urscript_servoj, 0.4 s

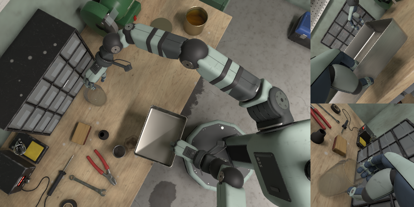R joints 118 43 -13 41 -50 -38 -29, 613 -490 140, 16 7 -99, 88 44 17, 32, tips 12 17 104, 18 62 105, 3 62 106, -10 62 102. L joints 104 -3 86 117 64 44 -18, 378 -175 122, 24 -23 -94, -68 65 -33, 0, tips 13 -30 104, 17 -40 105, 4 -40 103, -10 -38 102. Torso joints 739. Camera 474 -184 965, -7 -19 -98, -96 27 2
servoj([2.0510, 0.7507, -0.2199, 0.7167, -0.8784, -0.6635, -0.5105]) # right
rq_move(154) # right
set_thumb([0.012, 0.017, 0.104]) # right
set_index([0.018, 0.062, 0.105]) # right
set_middle([0.003, 0.062, 0.106]) # right
set_ring([-0.010, 0.062, 0.102]) # right
servoj([1.8160, -0.0525, 1.5068, 2.0486, 1.1224, 0.7736, -0.3135]) # left
rq_move(255) # left
set_thumb([0.013, -0.030, 0.104]) # left
set_index([0.017, -0.040, 0.105]) # left
set_middle([0.004, -0.040, 0.103]) # left
set_ring([-0.010, -0.038, 0.102]) # left
set_torso([0.739])

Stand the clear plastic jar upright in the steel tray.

servoj([2.0576, 0.7383, -0.2471, 0.7460, -0.8774, -0.6314, -0.5153]) # right
rq_move(153) # right
set_index([0.018, 0.063, 0.105]) # right
set_middle([0.003, 0.061, 0.106]) # right
servoj([1.8192, -0.0555, 1.5054, 2.0522, 1.1270, 0.7778, -0.3070]) # left
set_thumb([0.016, -0.055, 0.092]) # left
set_index([0.016, -0.024, 0.097]) # left
set_middle([0.004, -0.035, 0.100]) # left
set_ring([-0.010, -0.034, 0.100]) # left
